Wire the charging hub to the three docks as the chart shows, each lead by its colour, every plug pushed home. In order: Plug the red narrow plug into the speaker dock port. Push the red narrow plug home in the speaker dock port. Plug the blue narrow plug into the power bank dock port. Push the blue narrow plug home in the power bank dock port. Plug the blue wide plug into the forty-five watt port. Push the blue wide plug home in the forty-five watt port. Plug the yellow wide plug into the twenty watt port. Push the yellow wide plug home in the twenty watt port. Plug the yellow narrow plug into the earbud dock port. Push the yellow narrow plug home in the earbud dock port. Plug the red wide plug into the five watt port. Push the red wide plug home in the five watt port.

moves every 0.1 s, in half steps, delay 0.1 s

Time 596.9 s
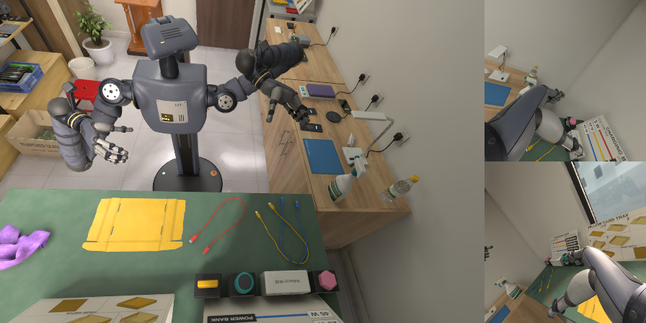C554 R425642364592536514520487403096t515488623i521606624m504606625r487607622l472604602e352707381 L548606370514537408402494482096t515512623i521394624m504394625r487393622l472396602e564609468

hold
R500496500 L500496500
R500486500e500486500 L500486500e500486500
R500472500e501472503 L500472500e500470500
R499460502e499460502 L499460502e500460500
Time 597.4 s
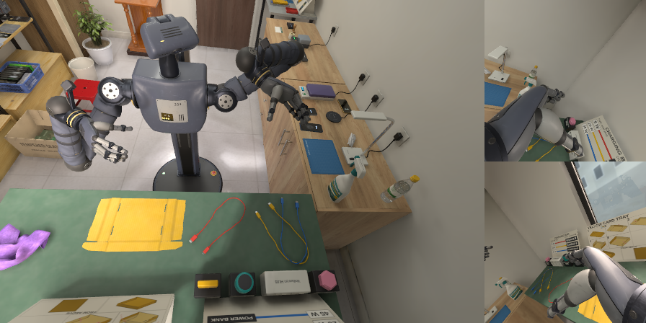C554 R425640363592536514520487403096t515488623i521606624m504606625r487607622l472604602e352705381 L548604369514537408402494482096t515512623i521394624m504394625r487393622l472396602e563607468

R499452502e498452495 L499452502e497456501
R500448500e499448491 L500448500e496456500
R501454498e500454496 L500454500e498458499
R500460500e500460500 L500460500e500460500
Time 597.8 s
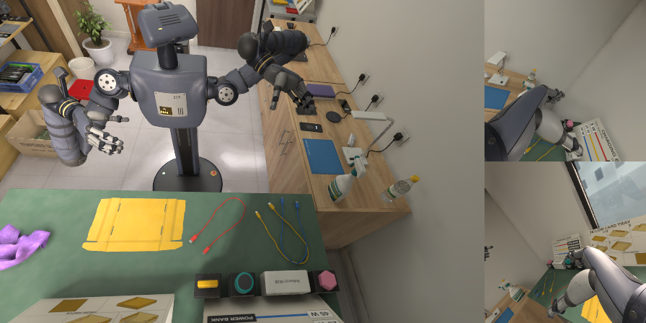C554 R425629364592536514520487403096t515488623i521606624m504606625r487607622l472604602e352695380 L548593370514537408402495482096t515512623i521394624m504394625r487393622l472396602e563598468

R500460500e499462502 L500462500e500460500
R499460502e499460502 L500460500e500460500
R500462500e499462502 L500460500e500460500
R500460500e500460500 L500460500e500460500
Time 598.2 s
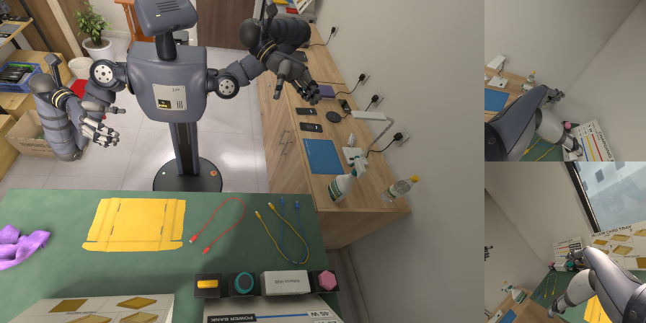C554 R425621364592536514520487403096t515488623i521606624m504606625r487607622l472604602e352686380 L548584370514537408402494482096t515512623i521394624m504394625r487393622l472396602e563589468

R500458500e500460500 L500460500e500460500
R500460500e502460501 L500460500e500460500
R500462500e501462503 L500462500e501460498
R500466500e501468507 L500466500e503462499
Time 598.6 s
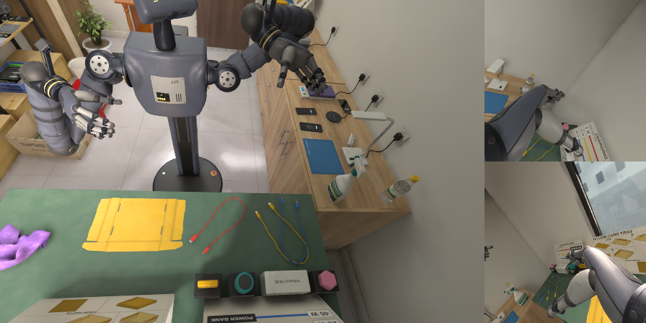C554 R425612364592536514520487403096t515488623i521606624m504606625r487607622l472604602e352677380 L548575370514537408402494482096t515512623i521394624m504394625r487393622l472396602e563580468

R500476500e502478510 L500476500e505468498
R500490500 L499488502
hold
R500498500
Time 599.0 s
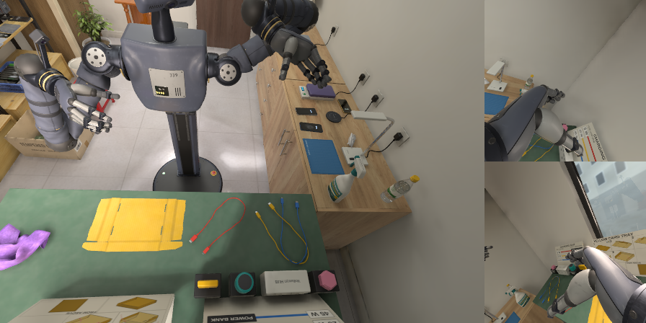C554 R425608364592536514520487403096t515488623i521606624m504606625r487607622l472604602e352672382 L548571370514537408402494482096t515512623i521394624m504394625r487393622l472396602e564574468

hold
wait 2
L500500500i499500500m500505500r500501500
Li497500500m500529496r500518501l500505503
Li496500500m501553477r501547490l503533506
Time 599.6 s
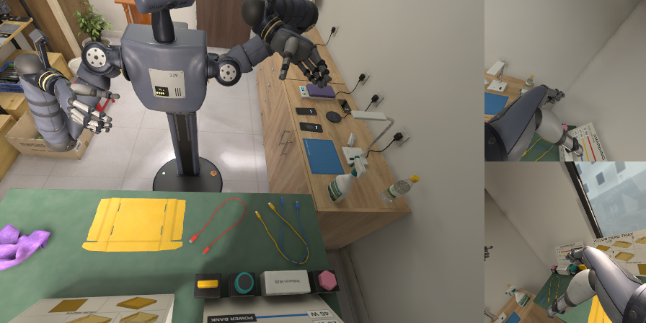C554 R425607364592536514520487403096t515488623i521606624m504606625r487607622l472604602e352672381 L548571370514537408402494482096t515512623i520394624m504398625r487394622l472396602e564574468

Li495500500m502551460r502562461l507560489
Lm502529456r502543450l507556460
Lm501510473r501516459l502528455
Ll500503472
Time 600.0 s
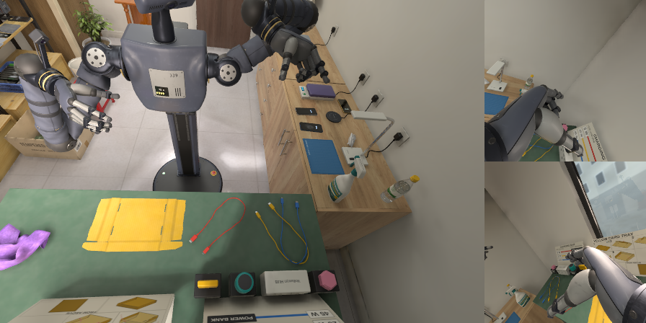C554 R425607364592536514520487403096t515488623i521606624m504606625r487607622l472604602e352672381 L548571370514537408402494482072t515512623i515395624m506454586r489458586l478457590e564574468

Lm500501497r501500494
Lr501500498l501500496
hold
Lr500500499
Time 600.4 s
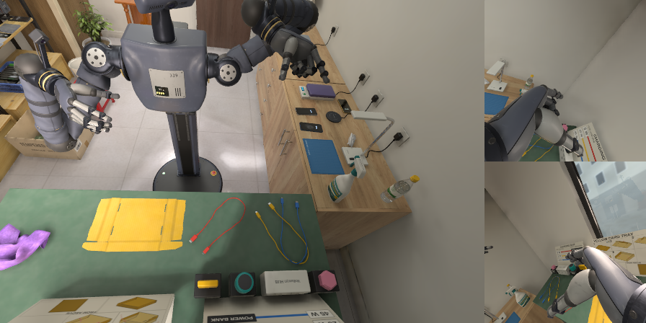C554 R425607364592536514520487403096t515488623i521606624m504606625r487607622l472604602e352672381 L548571370514537408402494482072t515512623i515395624m506457575r490460567l478460562e564574468

hold
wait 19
L498506495498502504500
L495516487497506512500
L492528477498510521500
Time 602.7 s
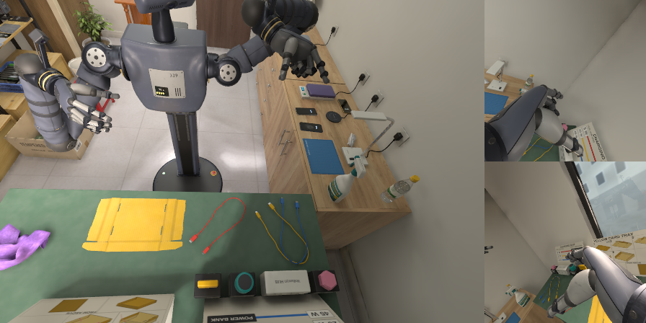C554 R425607364592536514520487403096t515488623i521606624m504606625r487607622l472604602e352672381 L547572369512537408402492484072t515512623i515395624m506457575r490460566l479461560e565575467

L486538470497514529500e518520488
L481548464493516536500e521526485
L473558461493518547500e528538479
L463564459493520558500e532548476
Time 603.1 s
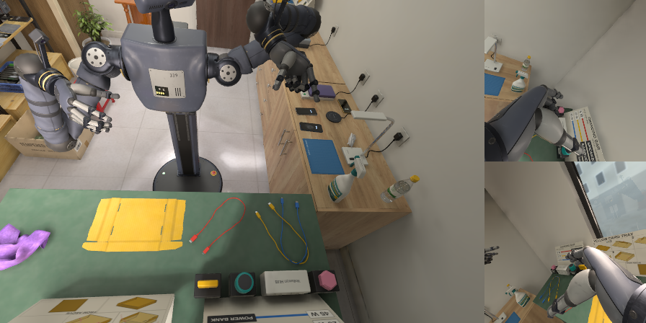C554 R425607364592536514520487403096t515488623i521606624m504606625r487607622l472604602e352672381 L544580363497535406404472493072t515512623i515395624m506457575r490460566l479461560e568579465

L455568457494522567500e534556475
L448572459493520578500e535566473
L439570464496518587500e534576471
L433564470498516597500e531584472
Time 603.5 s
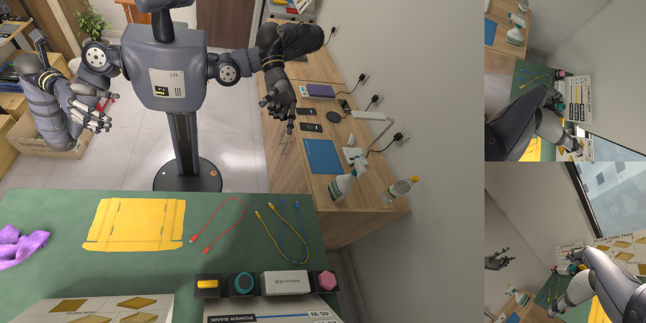C554 R425607364592536514520487403096t515488623i521606624m504606625r487607622l472604602e352672381 L533594353469520407430430508072t515512623i515395624m506457575r490460566l479461560e575590460

L428554476503512607500
L430544481508510616500
L436534486513506625500
L447522491517504631500
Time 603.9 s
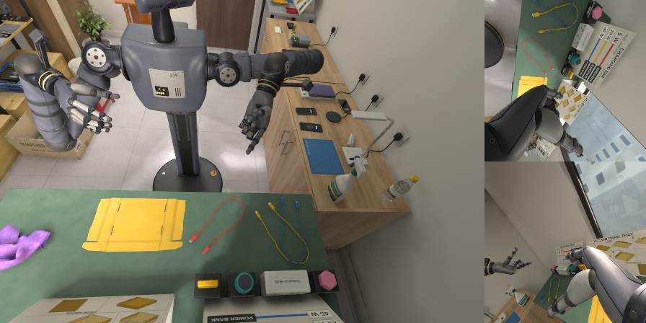C554 R425607364592536514520487403096t515488623i521606624m504606625r487607622l472604602e352672381 L518605348456490411502401510072t515512623i515395624m506457575r490460566l479461560e581609454

L461514495523502636500
L479506493528502640500e491624496
L497504492531500643500
L519510491534500647500
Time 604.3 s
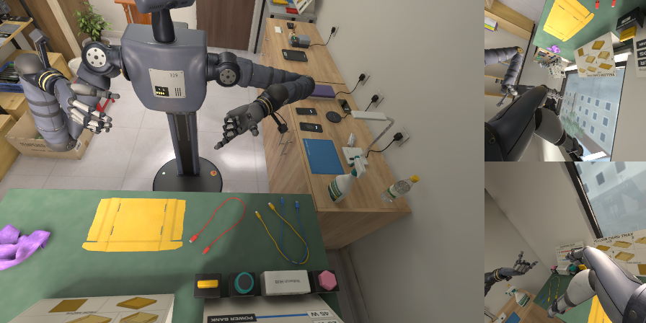C554 R425607364592536514520487403096t515488623i521606624m504606625r487607622l472604602e352672381 L510607345479470407587450497072t515512623i515395624m506457575r490460566l479461560e581634451

L539518490536500647500
L555532488534498647500
L566550488533496644500e440612525
L570568493530494641500e433600530
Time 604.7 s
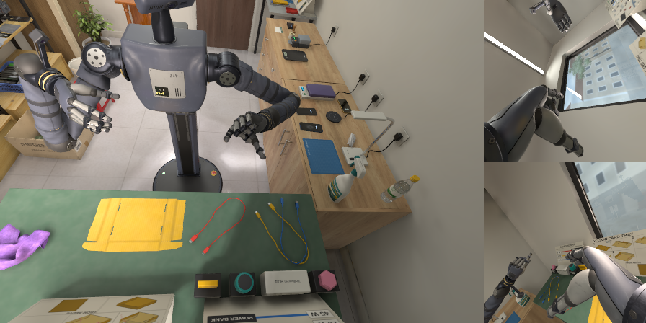C554 R425607364592536514520487403096t515488623i521606624m504606625r487607622l472604602e352672381 L519612343506489401582557499072t515512623i515395624m506457575r490460566l479461560e573659454

L572586498527490637500e427588534
L574604505523484631500e424580535
L573618513521478620500e421570538
L568628520520472608500e424558537
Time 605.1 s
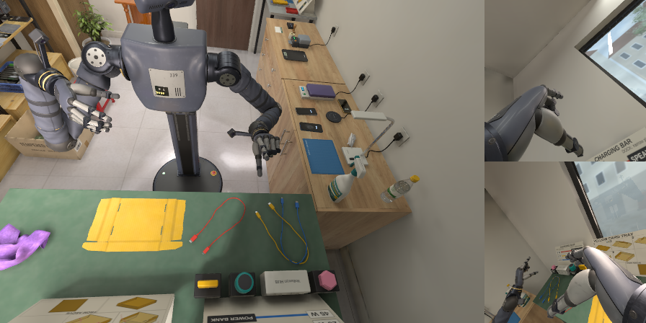C554 R425607364592536514520487403096t515488623i521606624m504606625r487607622l472604602e352672381 L535632342508519402492598518072t515512623i515395624m506457575r490460566l479461560e557679462

L560632532521466595500e426546536
L550634541522462583500e429538535
L538628549521462574500e430530533
L525622554520462565500e435524531
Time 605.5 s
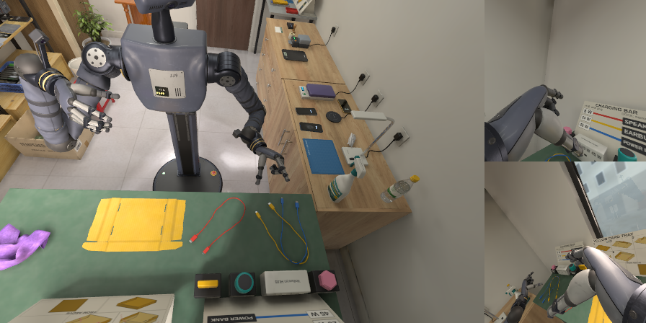C554 R425607364592536514520487403096t515488623i521606624m504606625r487607622l472604602e352672381 L548661349508539408424562519072t515512623i515395624m506457575r490460566l479461560e541690470

L514610556520466556500e441518527
L505596554517470546500e449514522
L499582549516474539500e455510518
L496566542515478532500e464508513
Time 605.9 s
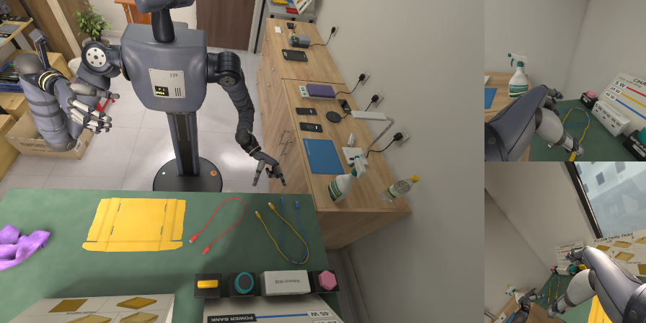C554 R425607364592536514520487403096t515488623i521606624m504606625r487607622l472604602e352672381 L552686361510555417402520502072t515512623i515395624m506457575r490460566l479461560e527694477

L493550532511482524500e473504508
L494534524508488516500e482504507
L496518514505494509500e490502504
L498506506e497502501
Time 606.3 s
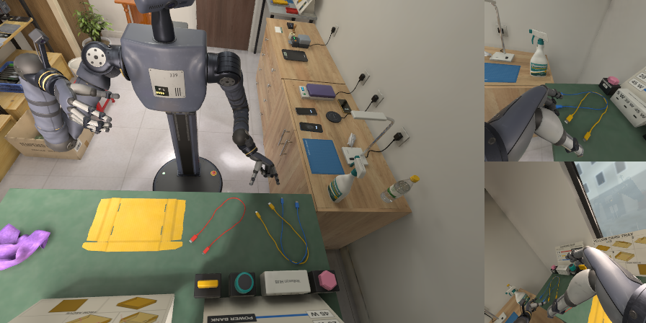C554 R425607364592536514520487403096t515488623i521606624m504606625r487607622l472604602e352672381 L550699369509564424401500489072t515512623i515395624m506457575r490460566l479461560e520695480

R500500500
hold
hold
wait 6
B500500496
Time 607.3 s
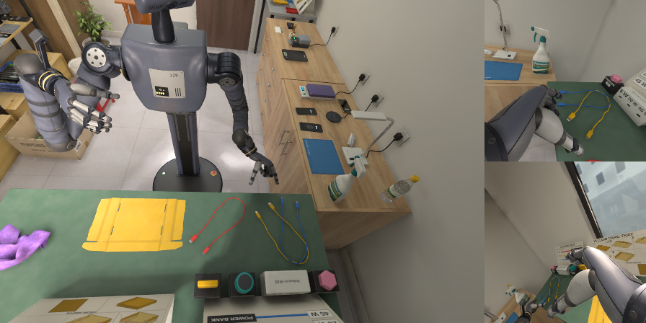C554 R425607364592536514520487403096t515488623i521606624m504606625r487607622l472604602e352672381 L550699370509564424401500489072t515512623i515395624m506457575r490460566l479461560e520696480

B500500490
L500500500 B500500482
B500500474
R497500501 L498500499 B500500467
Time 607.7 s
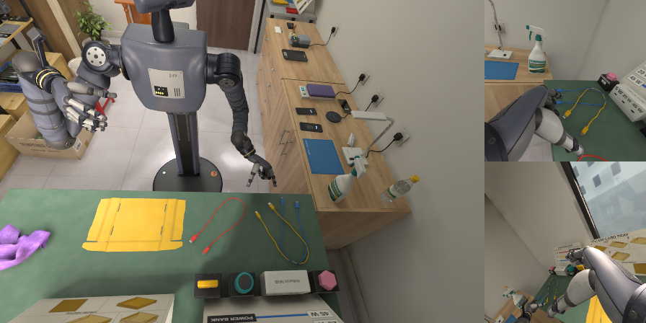C554 R422607364593536510516487402096t515488623i521606624m504606625r487607622l472604602e350672384 L547699366506564424400500493072t515512623i515395624m506457575r490460566l479461560e521696478

B500500461
B500500455
B500500448
B500500442
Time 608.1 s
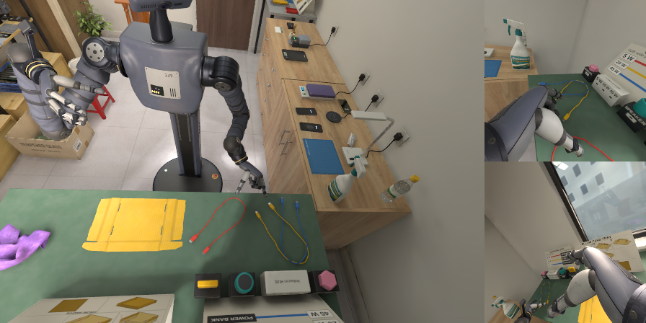C554 R409608368593536499504487401096t515488623i521606624m504606625r487607622l472604602e342672395 L534700353496564424400500505072t515512623i515395624m506457575r490460566l479461560e522696468

L498500499 B500500438
R497500501 B500500434
B500500429
B500500425
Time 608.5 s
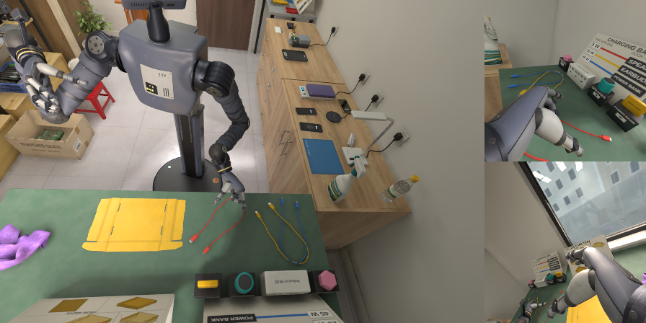C554 R392608376591536480484487402096t515488623i521606624m504606625r487607622l472604602e331672415 L511700337481564426403500525072t515512623i515395624m506457575r490460566l479461560e522696453

B500500422
B500500420
B500500418
L500498500 B500500417
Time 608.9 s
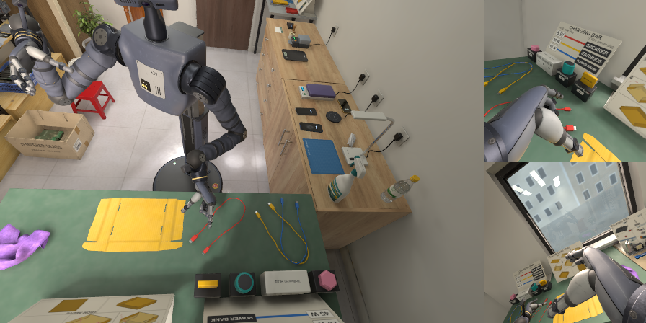C554 R373608390584536459461487409096t515488623i521606624m504606625r487607622l472604602e324672442 L480700324464564433412500547072t515512623i515395624m506457575r490460566l479461560e518696434

B500500417
B500500417
L500500500 B500500418
B500500420
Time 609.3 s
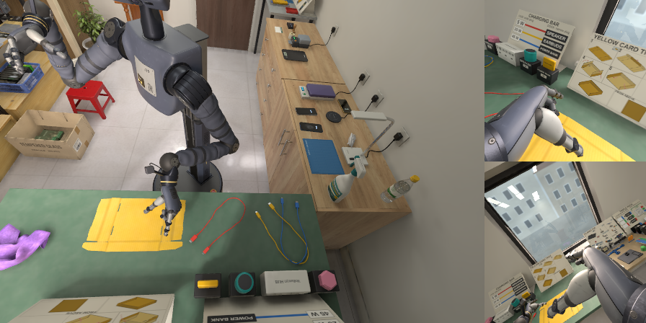C554 R356608412569536437437487423096t515488623i521606624m504606625r487607622l472604602e324672480 L440699319447564445429500570072t515512623i515395624m506457575r490460566l479461560e506696411

B500500422
B500500425
B500500428
B500500433
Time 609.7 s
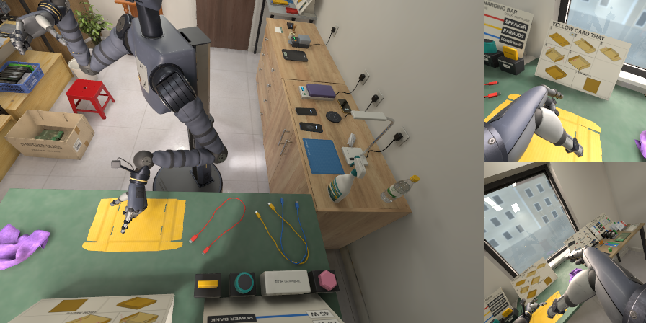C554 R348608431555536424423487438096t515488623i521606624m504606625r487607622l472604602e330672501 L411699322437564457444500583072t515512623i515395624m506457575r490460566l479461560e496696401

L502500501 B500500438
B500500443
B500500448
B500500454
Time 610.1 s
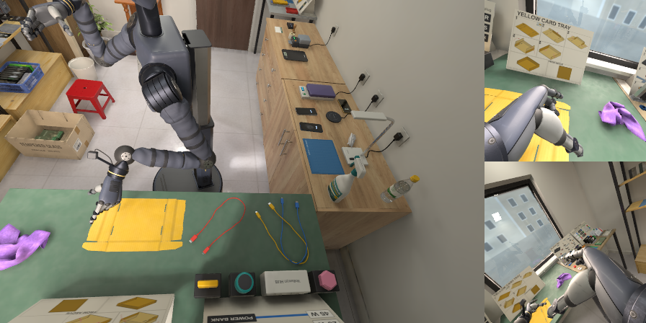C554 R344608449540536415413487453096t515488623i521606624m504606625r487607622l472604602e339672521 L386699330430564470461500592072t515512623i515395624m506457575r490460566l479461560e484696391

R501500498 B500500461
B500500467
L503500499 B500500474
B500500482
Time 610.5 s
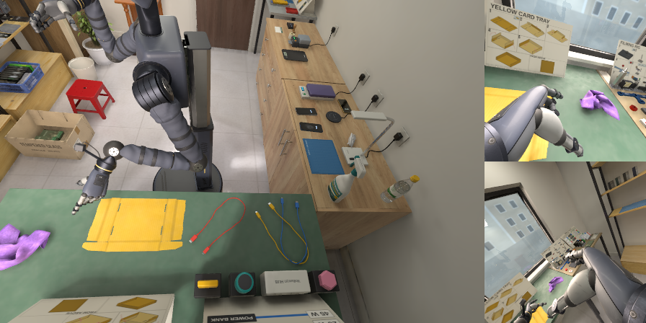C554 R344608461529536411407487464096t515488623i521606624m504606625r487607622l472604602e349672535 L370699338427564479472500596072t515512623i515395624m506457575r490460566l479461560e474696386

B500500489
R501500498 L501500498 B499500496
B492500500
B480500501
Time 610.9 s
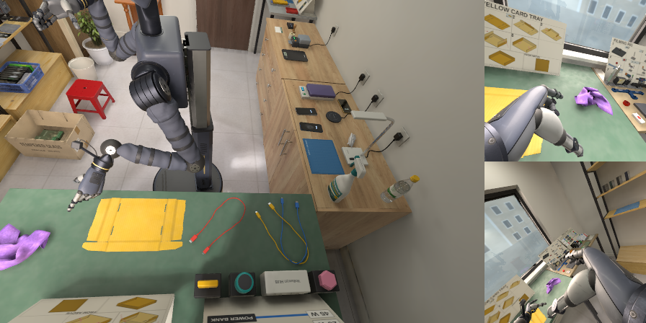C554 R344608463527536411407487466096t515488623i521606624m504606625r487607622l472604602e351672537 L368700340426565480474500597072t515512623i515395624m506457575r490460566l479461560e473696385

B467500500
R514494504 B456500500
B447500500
B441500500
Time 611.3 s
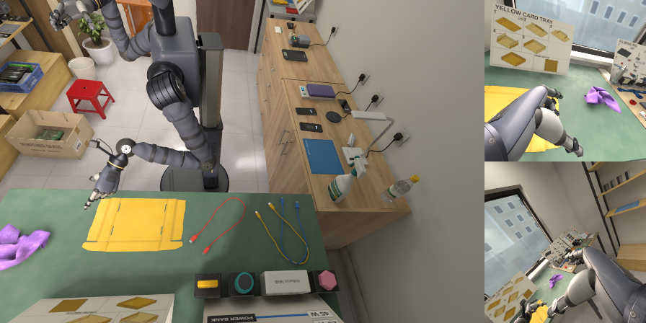C554 R363607467527536411407487466096t515488623i521606624m504606625r487607622l472604602e369672542 L387700344426565480474500597072t515512623i515395624m506457575r490460566l479461560e492696390

B439500500
B439500501
B442500501
B448500500
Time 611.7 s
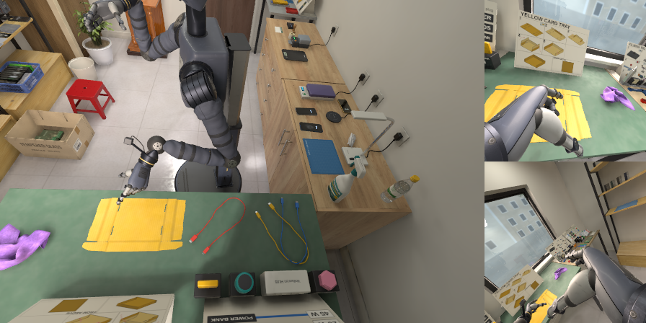C554 R389607474527536411407487466096t515488623i521606624m504606625r487607622l472604602e395672548 L413699351426564480474500597072t515512623i515395624m506457575r490460566l479461560e517696397

B457500500
B468500500
B480500500
B493500501
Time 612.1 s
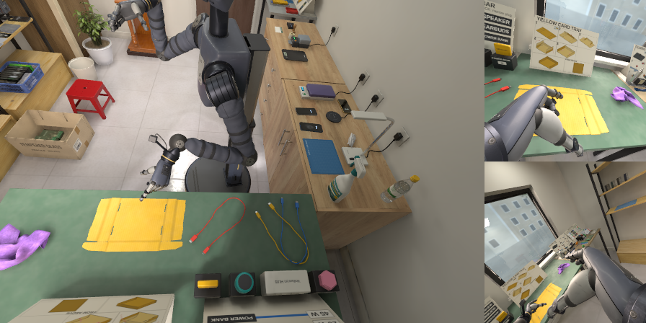C554 R404607478527536411407486466096t515488623i521606624m504606625r487607622l472604602e409672552 L428699355426564480474500597072t515512623i515395624m506457575r490460566l479461560e532696400

B500500508
B501500521
L501502498500498500500 B500500535
R506498496 B500500546
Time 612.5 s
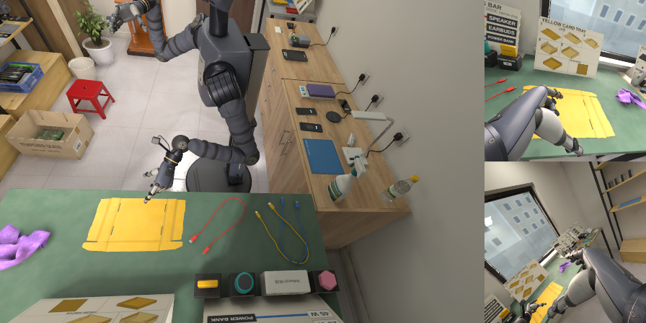C554 R402608473531535412408487462096t515488623i521606624m504606625r487607622l472604602e407672549 L432700352427565477470500595072t515512623i515395624m506457575r490460566l479461560e534696401

L505498498 B500500556
L501500498 B500500564
B500500570
L500500500 B500500573
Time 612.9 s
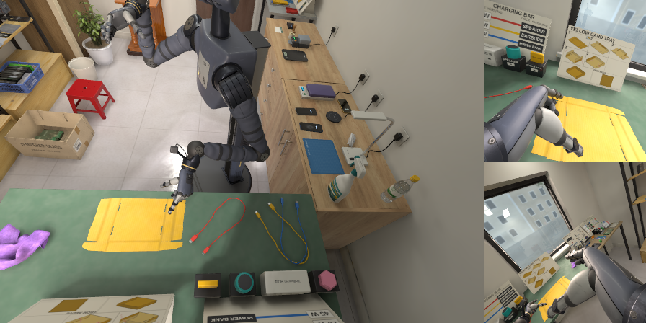C554 R405607456546536419416487447096t515488623i521606624m504606625r487607622l472604602e396672533 L456699341432564464453500588072t515512623i515395624m506457575r490460566l479461560e546696408

B500500575
B500500574
B500500570
L500500500 B500500564
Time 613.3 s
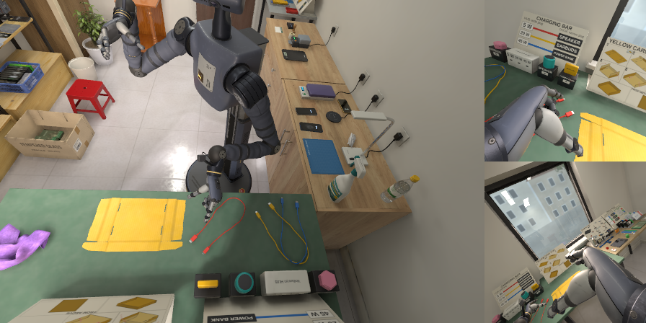C554 R413607432565536433433487427096t515488623i521606624m504606625r487607622l472604602e385672502 L491699334444564448433500574072t515512623i515395624m506457575r490460566l479461560e562696423

B500500556
B500500546
B500500535
R499500502 L497500501 B500500523
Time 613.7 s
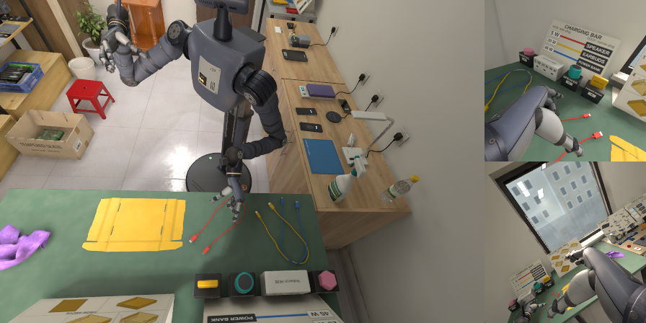C554 R419607421574536442443487419096t515488623i521606624m504606625r487607622l472604602e382672487 L510700334451564441423500564072t515512623i515395624m506457575r490460566l479461560e568696431

B500500510
R497500503 L496498500
hold
L500500500
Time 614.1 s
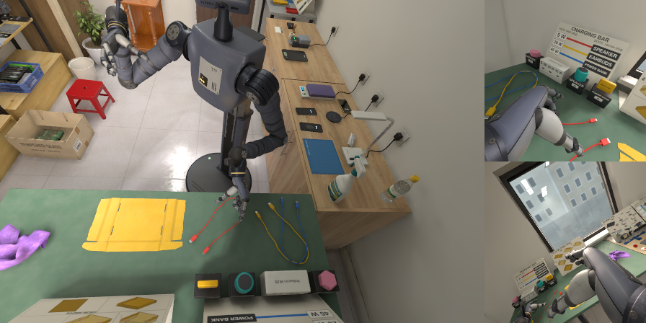C554 R421607419575536445445487417096t515488623i521606624m504606625r487607622l472604602e382672482 L514699334453564440421500562072t515512623i515395624m506457575r490460566l479461560e570696434

hold
hold
hold
hold
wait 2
